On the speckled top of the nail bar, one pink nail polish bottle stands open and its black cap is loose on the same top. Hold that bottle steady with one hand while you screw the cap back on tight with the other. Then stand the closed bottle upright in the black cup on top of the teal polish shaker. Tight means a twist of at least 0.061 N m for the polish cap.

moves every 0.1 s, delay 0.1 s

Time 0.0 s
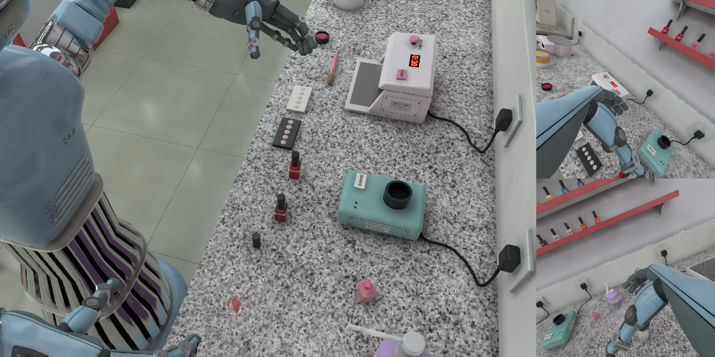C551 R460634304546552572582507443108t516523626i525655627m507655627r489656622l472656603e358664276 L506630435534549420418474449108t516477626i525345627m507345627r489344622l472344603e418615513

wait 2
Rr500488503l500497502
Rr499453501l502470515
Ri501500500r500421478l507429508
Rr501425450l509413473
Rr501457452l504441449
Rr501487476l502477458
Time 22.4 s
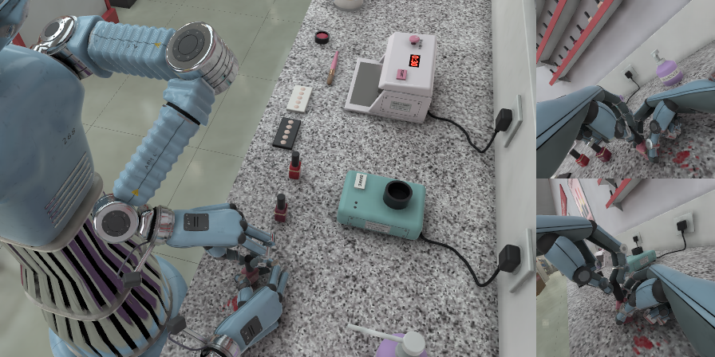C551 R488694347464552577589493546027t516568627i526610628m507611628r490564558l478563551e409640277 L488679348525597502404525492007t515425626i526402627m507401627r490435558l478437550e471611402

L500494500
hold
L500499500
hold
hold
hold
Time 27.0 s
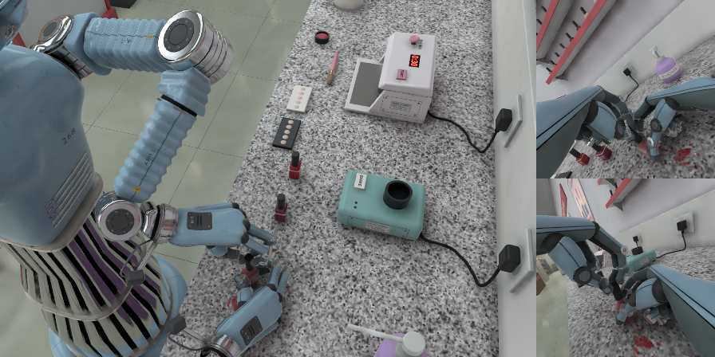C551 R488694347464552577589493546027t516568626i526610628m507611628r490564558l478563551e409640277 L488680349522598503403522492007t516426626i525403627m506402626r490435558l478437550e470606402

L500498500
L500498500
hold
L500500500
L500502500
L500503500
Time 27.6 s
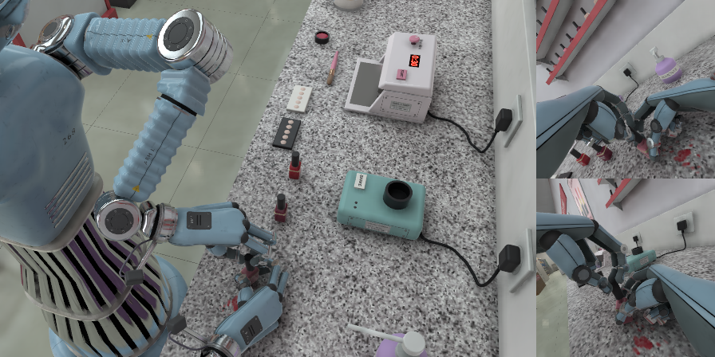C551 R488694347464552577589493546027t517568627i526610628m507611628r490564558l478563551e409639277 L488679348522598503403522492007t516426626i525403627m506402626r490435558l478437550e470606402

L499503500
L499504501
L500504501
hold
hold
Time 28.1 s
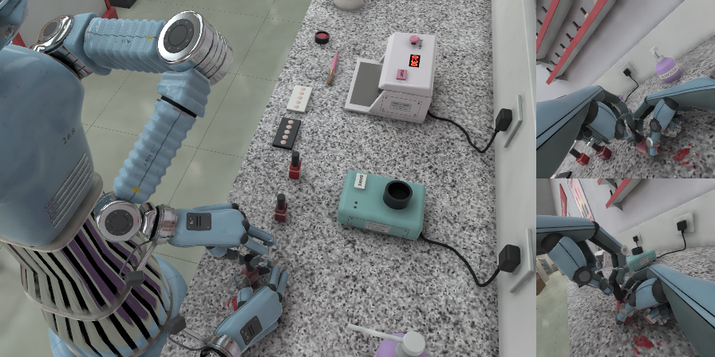C551 R488694347464552577589493546027t516568626i526610628m507611628r490564558l478563551e409640277 L488680348522598503403522492007t516426626i525403627m506402626r490435558l478437550e470606402

L502500501500500503500
L504497501500500506500e502493509
L506496501499500510500
L507496501499500512500
L506499501499500510500
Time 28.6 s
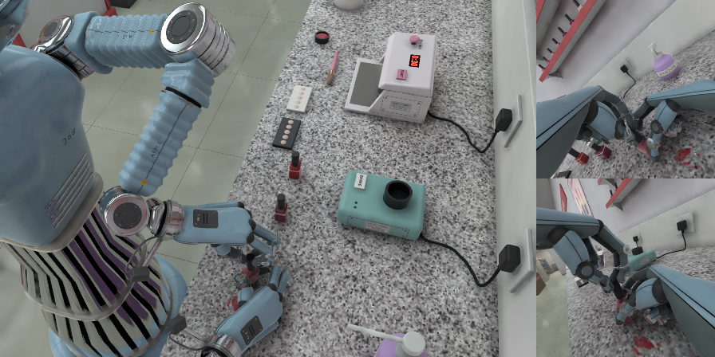C551 R488694347464552577589493546027t517568627i526610628m507611628r490564558l478563551e409640277 L489679349513599503401513492007t516426626i525403627m506402626r490435558l478437550e471604406

L504501501499501507500
L502502500499500504500
L501502500
L499502500500500500500
hold
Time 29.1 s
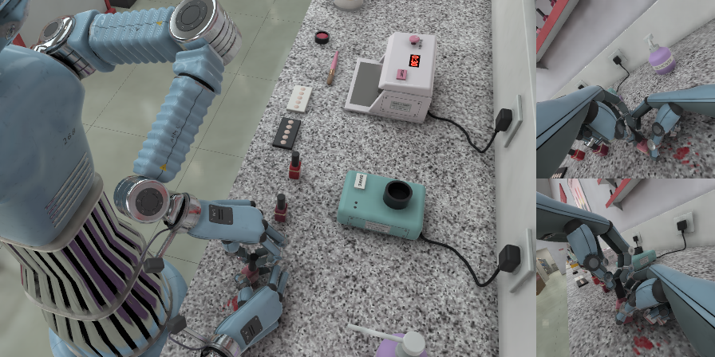C551 R488694347464552577589493546027t517568627i526610628m507611628r490564558l478563551e409640277 L491680349501600501400501492007t516426626i525403627m506402626r490435558l478437550e473605411

L498500500
L497501500
L496501500500500499500
L496501500500500498500
L496502500501500495500
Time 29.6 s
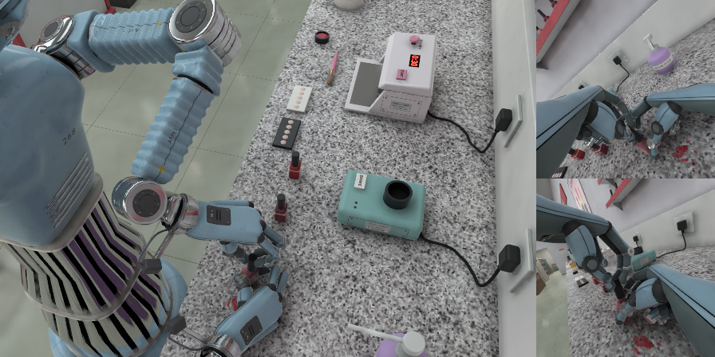C551 R488694347464552577589493546027t516568627i526610628m507611628r490564558l478563551e409640277 L490680349502600501400502492007t516426626i525403626m506402626r490435558l478437550e473605410

L496502500501500493500
L496503500501500493500
Rt503512498m499490497 L497503501500500493500
L497503501500500495500
L498504500501500497500
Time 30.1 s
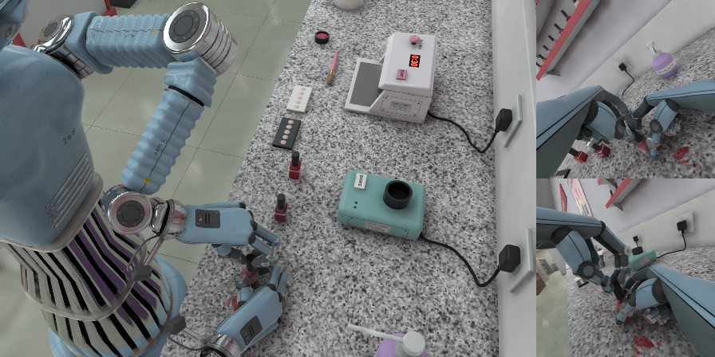C551 R488694347464552577589493546027t516568627i526610628m507611628r490564558l478563551e409640277 L489680349514599502401514492007t516426626i525403626m506402626r490435558l478437550e471605405

hold
hold
hold
L500500501
L499496500500500500500t500491497m500507498e497493499
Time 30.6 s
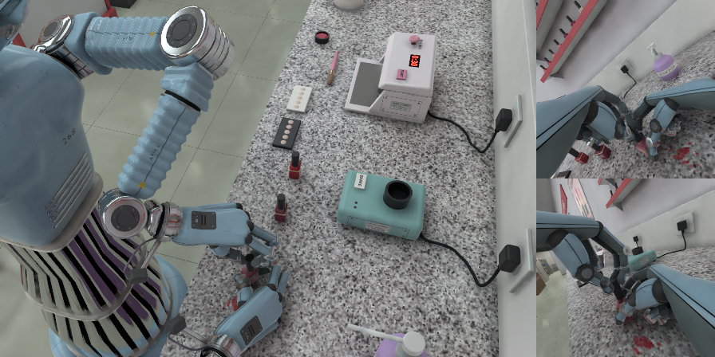C551 R488694347464552577589493546027t517568627i526610628m507611628r490564558l478563551e409640277 L489680349517599503402517492007t516426626i525403626m506402626r490435558l478437550e471606404

L498494499503500496500e489487488
R499500500 L496493497507500492500e482484478
L495494496510500491500e478488472
L494496495510499491500e476490471
Rt500512498 L493498495508499492500e480497475
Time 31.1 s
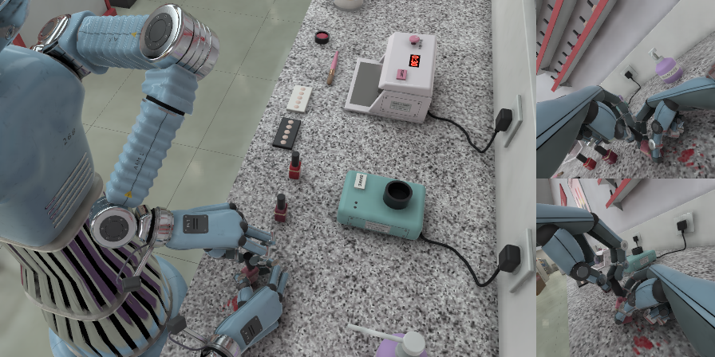C551 R488694347464552577589493546026t518568627i526610628m507610628r490564558l478563551e409640277 L488677348526596512404527494007t515426626i525403626m506402626r490435558l478437550e464600396

L494499496507500494500e486503481
L497500498504500496500
hold
hold
hold
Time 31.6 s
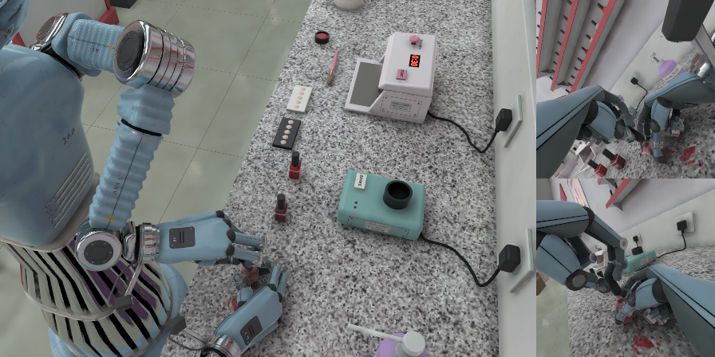C551 R488694347464552577589493546026t518568627i526610628m507611628r490564558l478563551e409639277 L486676346535591522407536497007t515426626i525403626m506402626r490435558l478437550e457600387

L499502501
L499504502
L499506502
L499506501
L499505501
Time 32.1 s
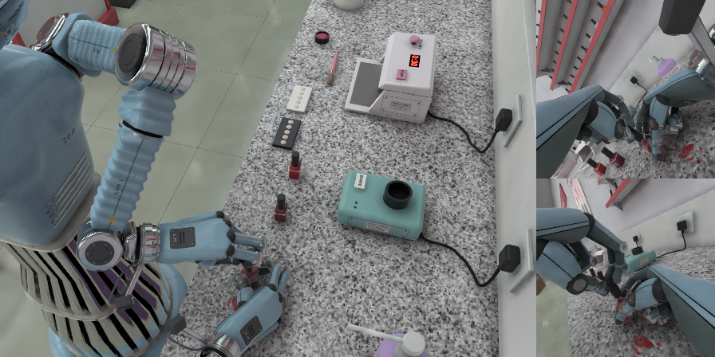C551 R488694347464552577589493546026t518568627i526610628m507611628r490564558l478563551e409639277 L486678347535591522407536497007t515426626i525403626m506402626r490435558l478437550e457601387

L500504500
L500502500
Rt499512497
hold
hold
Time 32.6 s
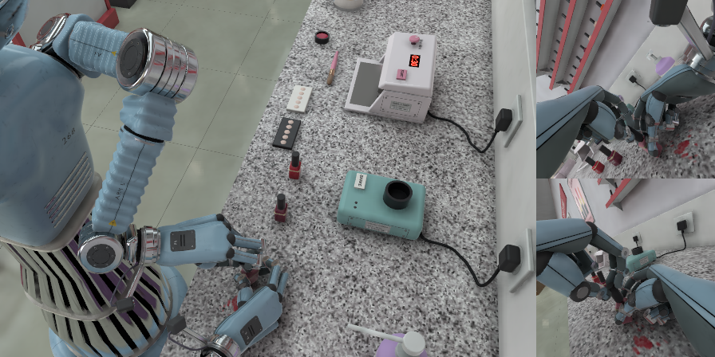C551 R488694347464552577589493546027t517567627i526610628m507611628r490564558l478563551e409639277 L485680347535591522407536497007t515426626i525403626m506402626r490435558l478437550e457602386

L501500501
L502500502
L502500502
L502500501
L501500500500500501500
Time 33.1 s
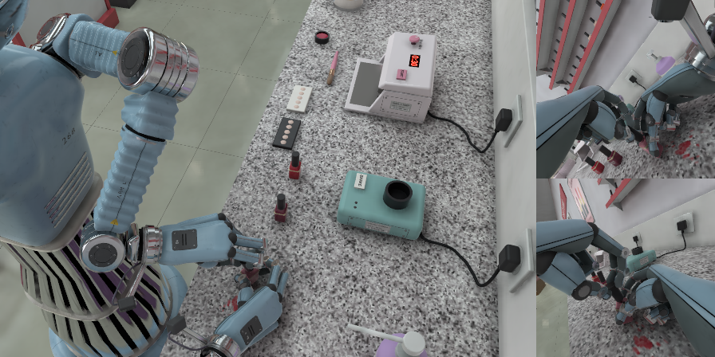C551 R488694347464552577589493546026t517568626i526610628m507611628r490564558l478563551e409639277 L486680347535591522407536497007t515426626i525403626m506402626r490435558l478437550e458602387

L501500501
L502500501499500503500
L502500501498500505500
L502500501498500506500
L502500501498500506500
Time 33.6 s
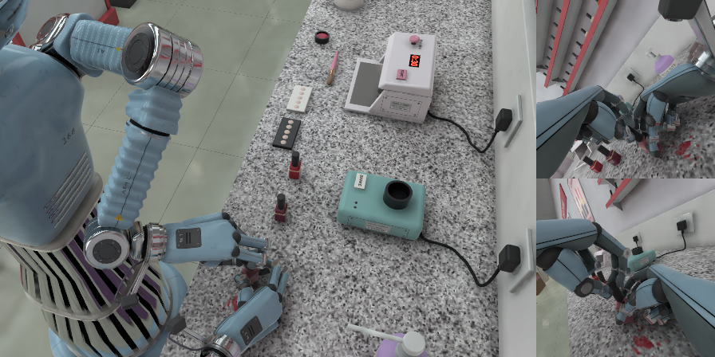C551 R488694347464552577589493546026t517568626i526610628m507611628r490564558l478563551e409639277 L487680347530593520405532496007t515426626i525403626m506402626r490435558l478437550e460602389

hold
hold
hold
L502499501499500504500
L504500502497500508500
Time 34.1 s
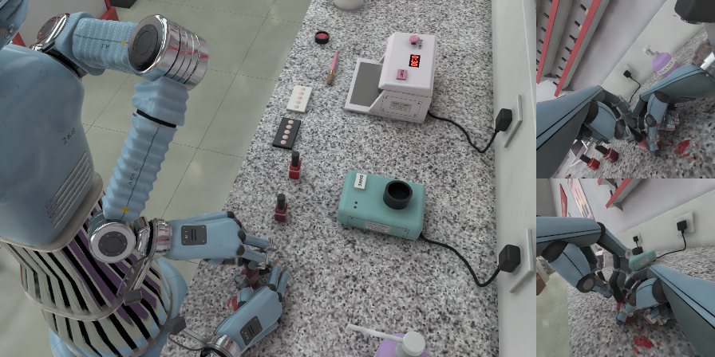C551 R488694347464552577589493546027t515568626i526610628m507611628r490564558l478563551e409640277 L487680348525595519404526496007t515426626i525403626m506401627r490435558l478437550e461601392

L504500502497500510500
L504500502497500509500
L503501501498500506500
L501501501499500503500
hold
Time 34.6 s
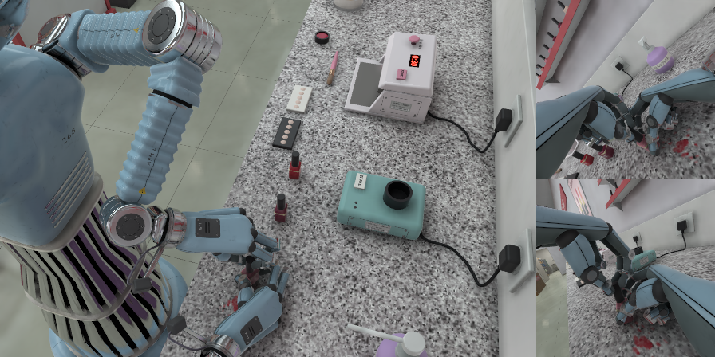C551 R488694347464552577589493546027t516568626i526610628m507611628r490564558l478563551e409640277 L489681348510598514401511495007t515426626i525403626m506402627r490435558l478437550e466599400

hold
L500500501500513500500e503492513
L500501501499528500500
L499500502498538500500
L499501502498545500500e515489561
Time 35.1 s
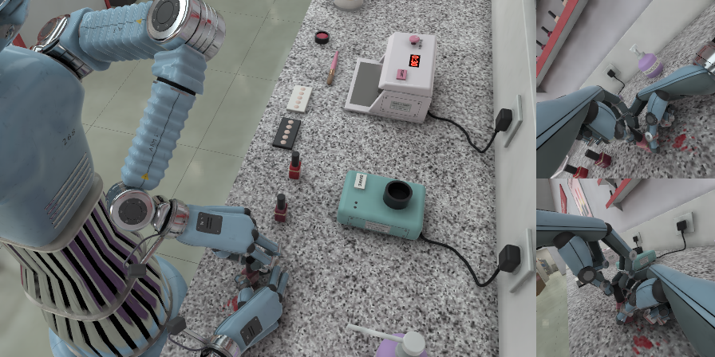C551 R488694347464552577589493546026t516568626i526610628m507611628r490564558l478563551e409640277 L489681348512599511402510515007t515426626i525403626m506402626r490435558l478437550e468596407

Rt502512498 L499501502498550499500
L498501503498551499500e509503576
L499501503498550500500
L499501502499549500500
L500501503498549499500
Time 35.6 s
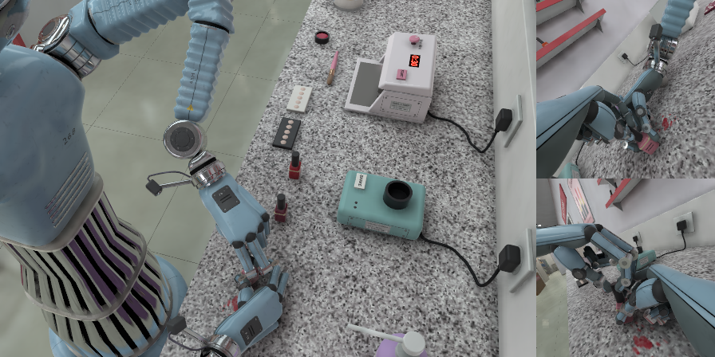C551 R488694347464552577589493546026t516568626i526610628m507611628r490564558l478563551e409640277 L488681348515599495452512587007t515426626i525403626m506402626r490435558l478437550e474595443

L500501503498549499500
L502501504499549500500
L502501503499549500500
L502502502498546500500
L502502501499544500500
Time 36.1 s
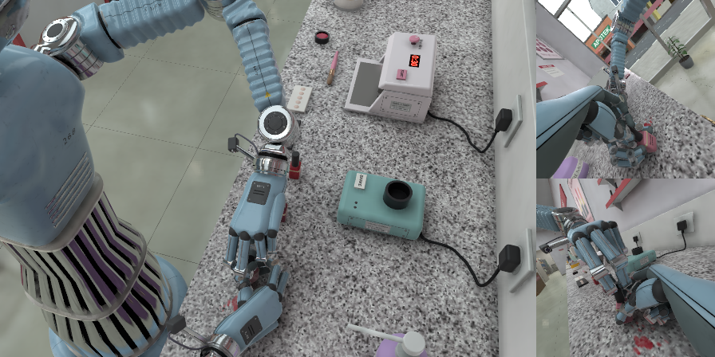C551 R488694347464552577589493546026t516568626i526610628m507611628r490564558l478563551e409640277 L488681349505598482543514589008t515426626i525403626m506402626r490435558l478437550e478610450

L502501501500541500500
L502502500500535500500
L501502500500525499500
L500501500501512499500
hold
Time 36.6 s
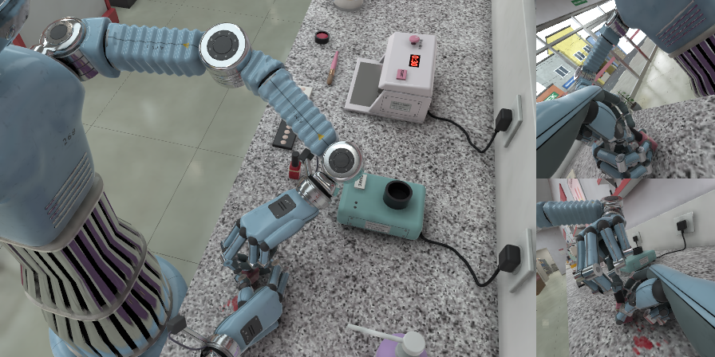C551 R488694347464552577589493546026t517568626i526611628m507611628r490564558l478563551e409640277 L489681349492598480590516541007t515426626i525403626m506402626r490435558l478437550e480625420

hold
L500501500500498500500t501494498i499505498m500506498
L500501500500496500500t501497499i500502499m500502499
L500501501500495500500t500501500i500499500m500499500l500500501
L500501500501494500500t500503500i500497500m500497500l500500501
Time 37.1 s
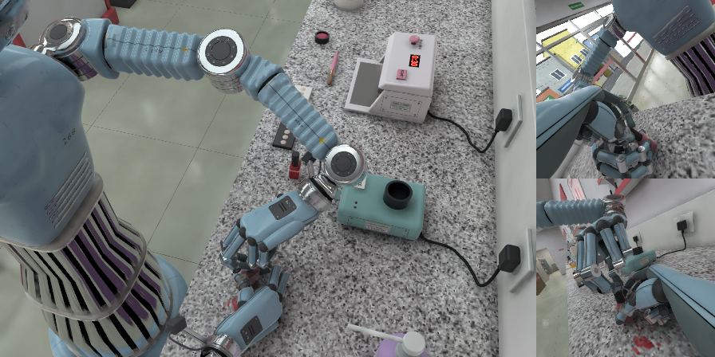C551 R488694347464552577589493546026t517568626i526611628m507611628r490564558l478563551e409640277 L488681349492598481590516541008t516427626i526403626m506402626r490435558l478437550e480625420

L500501499506487501500t499504502i500495500m500495500l501500500
L500500499510477502500t500509500i501489501m500490501r500499504l501500502
L499499500507468502500t501504500i500489501m500490501r500502508l501502506
L499499501502462501500t501500500i499494501m500495501r500501505l501501504
L499499501499456501500t501496500i499499500r500501507l501501507e491470556
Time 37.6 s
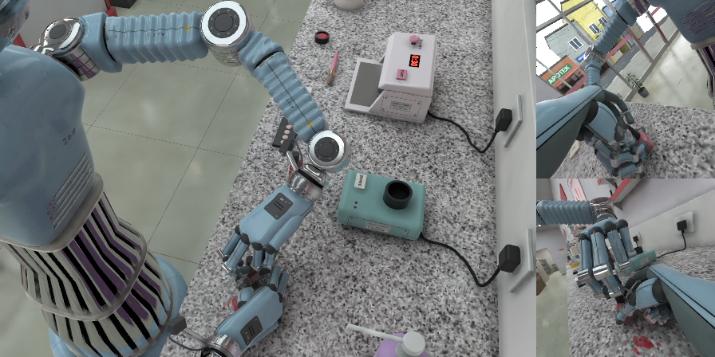C551 R488694347464552577589493546026t517568626i526611628m507611628r490564558l478563551e409640277 L489682349495599489570511571026t516434627i526392627m506392627r490436562l478438554e481618434

L498498500499452500500t500497500r500500507
L498498500499451500500l501500505
L498499499499452500500t500499498
L498499499499452500500
L498500499500452500500r500500501l501500501
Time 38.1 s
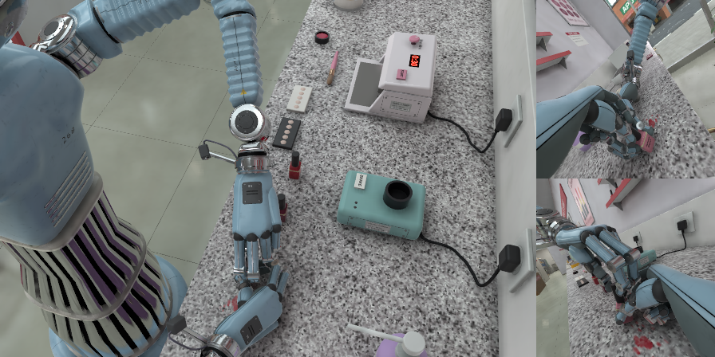C551 R488694347464552577589493546026t517568626i526611628m507611628r490564558l478563551e410639277 L489682349505599488489512599024t516431627i525390627m506391627r490437571l479439562e474600453

L499501500501452500500e498484448
L500501499501451500500
L500500499501450499500e492496424
L500501500502451499500
R499500500499500500500 L499501499502456499500e485510434
